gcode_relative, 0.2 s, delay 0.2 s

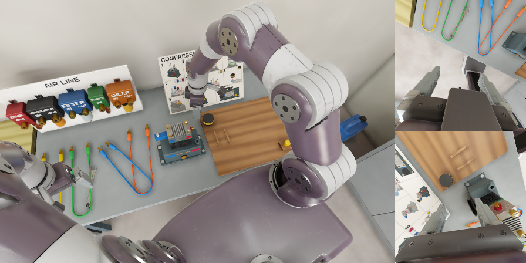R 484 -166 193, 0 0 -100, -81 58 0, 68. L 352 316 321, 0 0 -100, 0 -100 0, 94. Base. Camera 63 97 906, 41 -25 -88, -52 -85 0

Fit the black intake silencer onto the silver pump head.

T1 G91 G1 X2.0 Y-10.9 Z-10.5 A0.1 B0.1 C17.0 S68.5
